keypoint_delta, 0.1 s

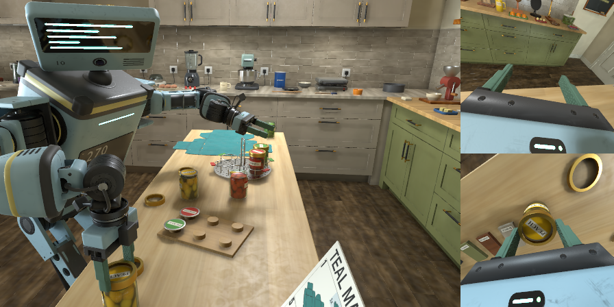R -224 442 550, 0 100 0, 27 0 96, 72. L 139 303 1147, 91 27 -33, -34 0 -94, 94. Base. Camera 553, 0 32 95, 100 -1 0

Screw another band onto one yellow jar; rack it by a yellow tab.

R500504500496500517504500483 L500500500500500500500500500
